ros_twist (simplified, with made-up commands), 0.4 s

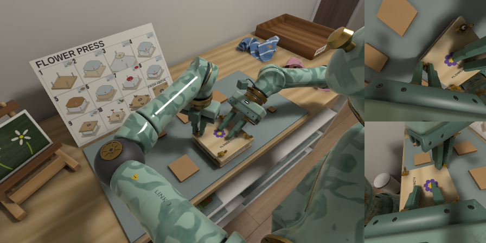R 452 -65 64, 4 80 -60, 100 -5 0, 30. L 511 1 66, 0 0 -100, -91 -41 0, 14. Base. Camera 173 319 595, 55 -41 -73, -63 -78 -3

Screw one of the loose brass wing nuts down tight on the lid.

right_twist: {linear: {x: 0.000, y: 0.000, z: 0.000}, angular: {x: 0.00, y: 0.00, z: 0.00}}
right_gripper: {position: 0.030}
left_twist: {linear: {x: -0.001, y: 0.000, z: 0.000}, angular: {x: -0.01, y: 0.01, z: -0.01}}
left_gripper: {position: 0.036}
cmd_vel: {linear: {x: 0.000, y: 0.000}, angular: {z: 0.000}}
